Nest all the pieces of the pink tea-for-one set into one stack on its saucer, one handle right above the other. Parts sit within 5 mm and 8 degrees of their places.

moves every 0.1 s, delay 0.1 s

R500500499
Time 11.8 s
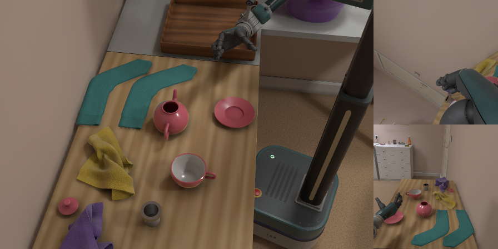C550 R541727522519482403402490483096t515488623i521606624m504606625r487607622l472604602e619704607

B500502501
B499509504
B498518508
R500500496 B497529512
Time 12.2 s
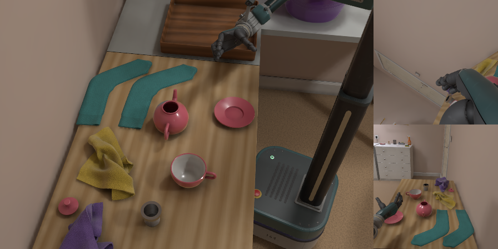C550 R540727519519482404402490482096t515488623i521606624m504606625r487607622l472604602e616704604

B496538516
B494546520
B493553523
B492559525
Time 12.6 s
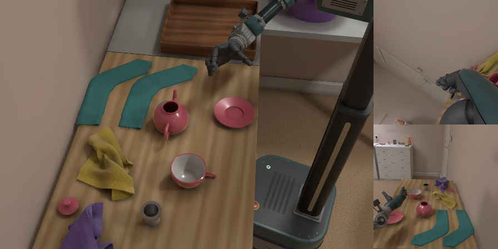C550 R533727494525482405403490476096t515488623i521606624m504606625r487607622l472604602e606705587

B492564527
B491568529
B491571531
B490572531
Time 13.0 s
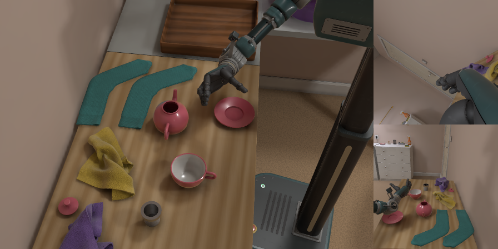C550 R528727465532482407405490469096t515488623i521606624m504606625r487607622l472604602e593704560

B490572531
B491571530
B491569530
B492564528
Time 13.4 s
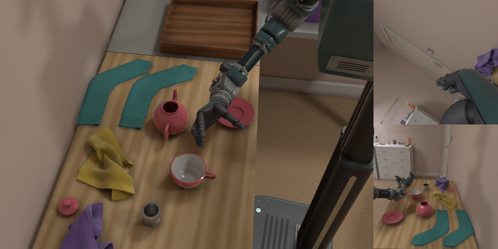C550 R524727429540482410408490461096t515488623i521606624m504606625r487607622l472604602e580704530

B492559526
B494553523
B494547520
B495538516
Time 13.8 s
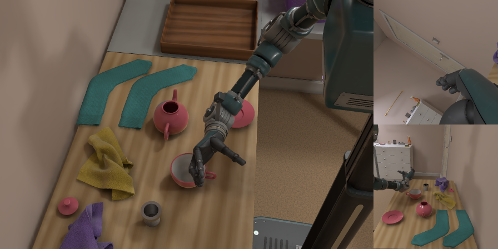C550 R523727399546482413411490455096t515488623i521606624m504606625r487607622l472604602e573704506

B496529513
B498520509
B499511505
hold
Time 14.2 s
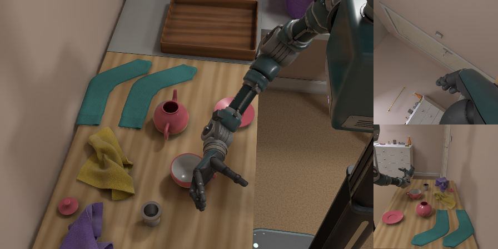C550 R523727390548482414412490453096t515488623i521606624m504606625r487607622l472604602e570704496

hold
hold
hold
hold
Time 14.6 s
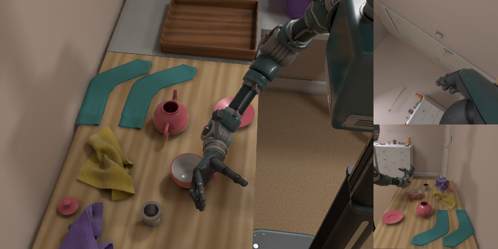C550 R523727391548482414412490453096t515488623i521606624m504606625r487607622l472604602e570704496

hold
hold
hold
hold
R501501502503502499500
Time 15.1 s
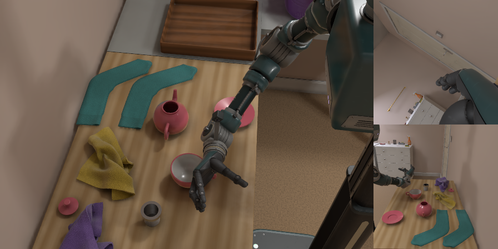C550 R523727391548482414412490453096t515488623i521606624m504606625r487607622l472604602e570704496

R500502505506505498500
R500503509509508497500
R499503512511510496500
R499503513513512495500
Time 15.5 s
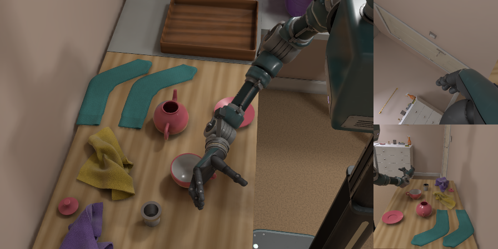C550 R522729393541488410409497459096t515488623i521606624m504606625r487607622l472604602e574702502

R498504514514513494500
R499504513514513494500
R498504513514513494500
R498504513514513495500
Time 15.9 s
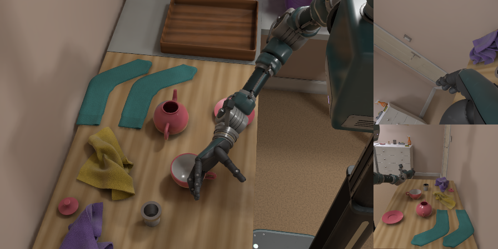C550 R521731399524504403403511477096t515488623i521606624m504606625r487607622l472604602e581697510

R498504513514513495500
R498504513514512495500
R498504513514512494500
R498504513514513494500
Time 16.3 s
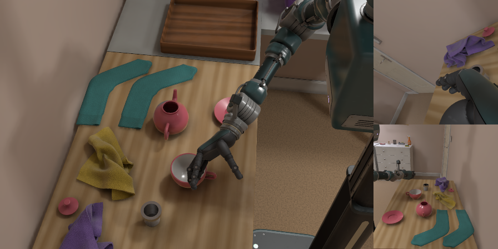C550 R519733405506524403402522500096t515488623i521606624m504606625r487607622l472604602e586693515

R498504512514513495500
R498503512514513495500
R498504512514513495500e503498502
R498504511514513494500
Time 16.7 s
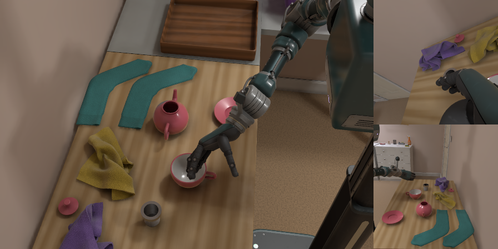C550 R517735411491542410406527522096t515488623i521606624m504606625r487607622l472604602e589692516

R497504511515513494500
R497503511515512494500
R497504511514512495500
R497505511514513495500
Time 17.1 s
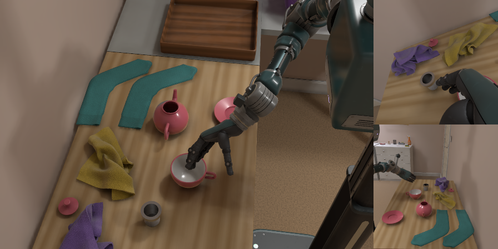C550 R515738417480560422414528543096t515488623i521606624m504606625r487607622l472604602e588694514

R498505511514513495500
R497504511515513494500
R497504511515513494500
R496505510514513494500
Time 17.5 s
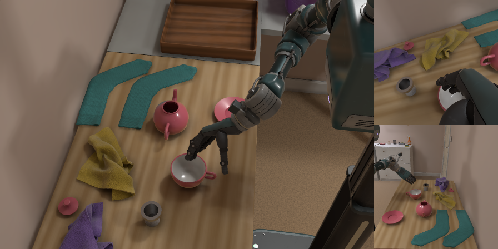C550 R514740421473573437424524561096t515488623i521606624m504606625r487607622l472604602e586700507

R497506510514512495500
R497506510515512495500e488514479
R497505510515513495500e486513477
R496506509514513494500
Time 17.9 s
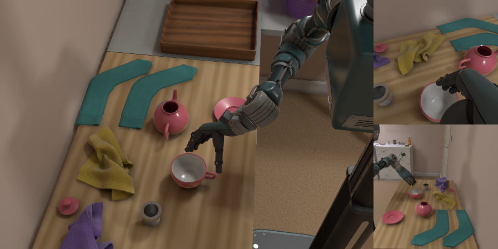C550 R512743427470586458438516577096t515488623i521606624m504606625r487607622l472604602e582706498

R496506508513512494500
R497506508512511495500
R498506506511509496500
R499505504509507497500
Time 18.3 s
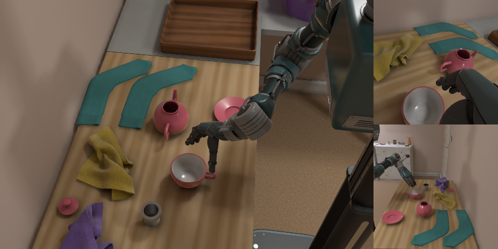C550 R510746432471594480454505589096t515488623i521606624m504606625r487607622l472604602e578710489

R499504502507505498500
R500503500504503499500
hold
R501500499
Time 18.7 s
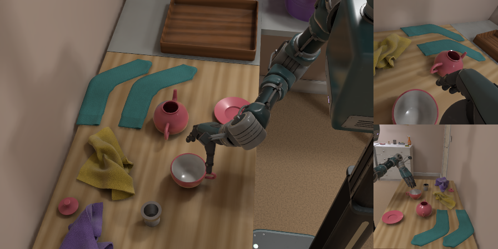C550 R510747433473595488458500591096t515488623i521606624m504606625r487607622l472604602e576711486

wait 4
R501499498
hold
hold
R501500498
hold
hold
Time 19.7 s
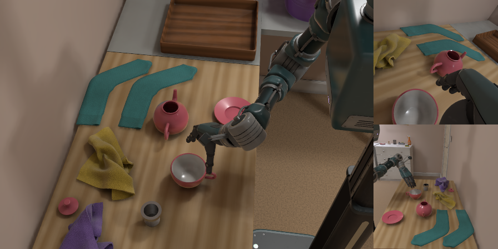C550 R510747433473595488458500591096t515488623i521606624m504606625r487607622l472604602e576711486

Rt500499500i500502500
Rt500493497i500508496m500504498r500502499
Rt498485492i500516491m500511493r500509495l500505497
Rt500480488i500521486m500520487r500513492l499509494
Rt501483486i500519485m500519486r500520486l498516486
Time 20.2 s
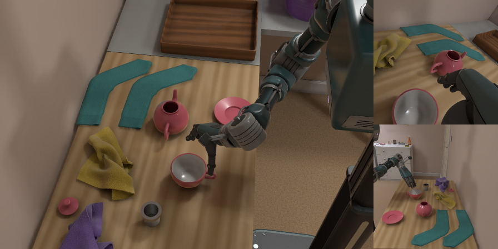C550 R510747433473595488458500591096t514474616i521619618m504618618r487615617l472608600e576711485

Rt500491491r500514489l498516485
Rt500496495m500505495r500509492
Rm500502498r500504496
Rl499503497
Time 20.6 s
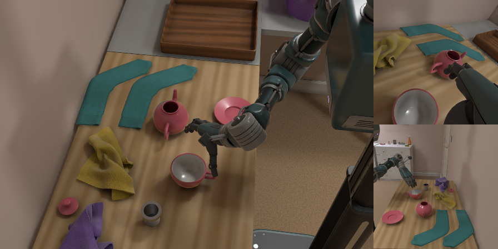C550 R510747433473595488458500591096t515464607i521630607m504630608r487630605l470624585e576711485

R498503500500499500500t500504504i500494505m500495504r500495504l502495505
R493510500500497500500r500495504
R488519501499495501500t500504504i500494505m500495504r500495504l501496505
R486527501499494501500t500503503i500495504m500496504r500496504e496497506
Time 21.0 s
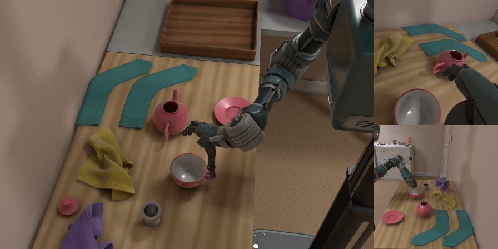C550 R507751433473595486455500589096t515468610i521624612m504625612r487625609l472617592e576711486

R488532501500495501500t500503503m500496504r500496503l500501499e496497505
R491535500500496500500t500504502
R495533499t500501500i500498501m500499500r500499501
R498529499t500506503i500495502m500498500
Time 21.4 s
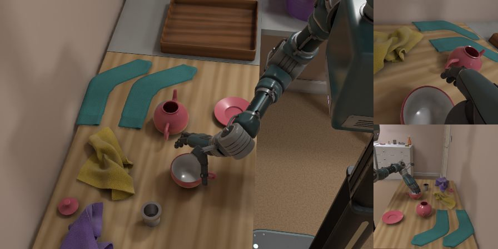C550 R503766433474595484450501587096t515471613i521620615m504621616r487622612l472618591e575710487

R500523499500500501500t500501501i501500500m500499500
R501517499t500502501i500498501m500498501
R501511499t500508504i500496502m500497502
Rt500499499i500502499m500501500
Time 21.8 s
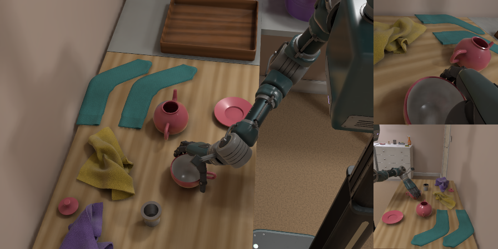C550 R502772433473595484450500587096t515478617i521616617m504618617r487622612l472618591e576711485

Ri500504498
hold
hold
Rt500502502i500498502m500498502r500497502l500497502
Rt500505503i500495503m500495503r500495504l500496504
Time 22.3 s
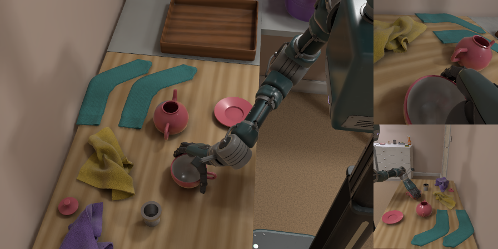C550 R503772433473595484450500587096t515474615i521620616m504620617r488620613l472616593e576711485

Ri500495504m500495504r500495504l500496504
Ri500495504m500495504r500495504l500497503
R501500499i500501500m500495503r500494504l500495504
Rm500494503r500493504l500495504
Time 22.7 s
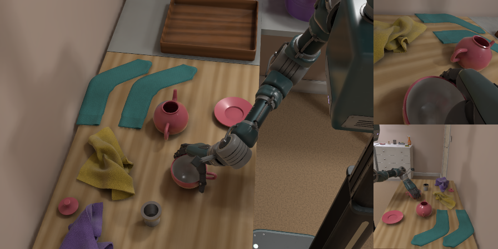C550 R502772433473595484450500587096t515479618i521616619m504614621r488614618l472612597e576711485

Rt500502501m500494503r500493503
Rt500503502m500495503r500493502l500495503
Rt500503502m500495502r500494501l500493505
Rt500503502m500495501
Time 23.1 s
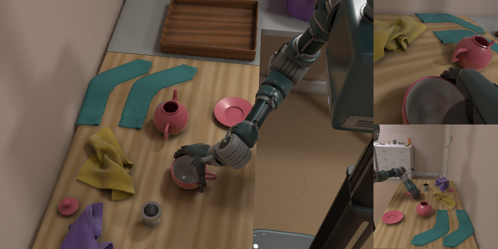C550 R503772433473595484450500587096t515482619i521618617m504607625r488605621l472605602e576711485

Rt500504502m500495500r500494500l500498501
Rt500504502m500495500r500494500l501499501
Rt500502502i500496502m500499501r500501500
Rt500506502i500493503m500497501
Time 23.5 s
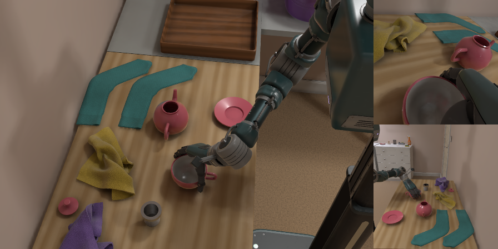C550 R503772433473595484450500587096t515484621i521617618m504605625r488600621l472602603e576711485

Rt500513503i500490504m500495501
Rt500519504i499490504m500492501l500501500
Rm500491501
Rt499512502i499490504m500490501
hold
Ri500489504m501489501
hold
